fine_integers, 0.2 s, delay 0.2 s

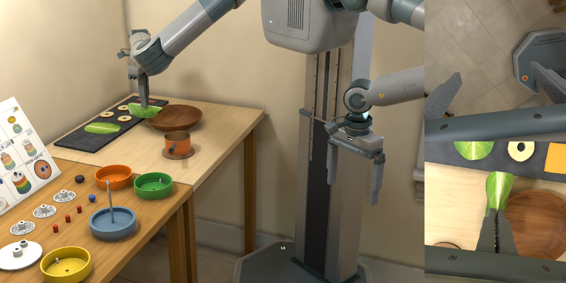R 317 -582 114, 1 0 -100, -88 -47 -1, 3. L 266 405 152, 0 0 -100, 0 -100 0, 128. Base. Camera 1279 1197 877, -53 -74 -42, -80 59 -3
31720,-58186,11438,-26917,16139,-106,298,26587,40549,15234,31406,15,5,12800,0,0,0

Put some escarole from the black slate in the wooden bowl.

21765,-56041,8271,-26920,16153,19,534,26603,40517,15251,31403,14,12,12800,0,-4,2
